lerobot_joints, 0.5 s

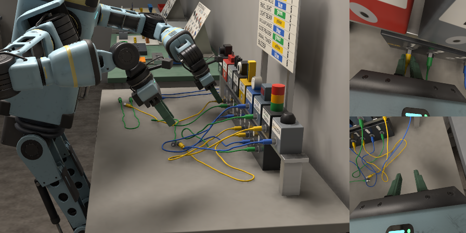R joints 125 115 -106 129 -104 64 15, 342 -519 193, 56 0 -83, 1 -100 1, 33. L joints 91 21 -96 89 -135 70 80, 581 74 53, 53 0 -85, 3 -100 2, 13. Torso joints 487. Base. Camera 247 -1784 649, 8 94 -33, 100 -9 0
{"right_j1.pos": 125.2, "right_j2.pos": 114.9, "right_j3.pos": -106.5, "right_j4.pos": 128.5, "right_j5.pos": -104.4, "right_j6.pos": 64.4, "right_j7.pos": 15.3, "right_grip.pos": 30, "left_j1.pos": 90.7, "left_j2.pos": 21.2, "left_j3.pos": -96.4, "left_j4.pos": 88.7, "left_j5.pos": -135.2, "left_j6.pos": 69.5, "left_j7.pos": 80.5, "left_grip.pos": 12, "t1.pos": 487.0, "forward.pos": 0.0, "left.pos": 0.0, "turn_left.pos": 0.0}

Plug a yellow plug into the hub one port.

{"right_j1.pos": 125.2, "right_j2.pos": 114.5, "right_j3.pos": -106.7, "right_j4.pos": 128.3, "right_j5.pos": -104.5, "right_j6.pos": 64.3, "right_j7.pos": 15.5, "right_grip.pos": 30, "left_j1.pos": 90.5, "left_j2.pos": 20.7, "left_j3.pos": -96.1, "left_j4.pos": 86.5, "left_j5.pos": -135.5, "left_j6.pos": 68.3, "left_j7.pos": 79.4, "left_grip.pos": 0, "t1.pos": 487.0, "forward.pos": -0.1, "left.pos": 0.0, "turn_left.pos": 0.0}
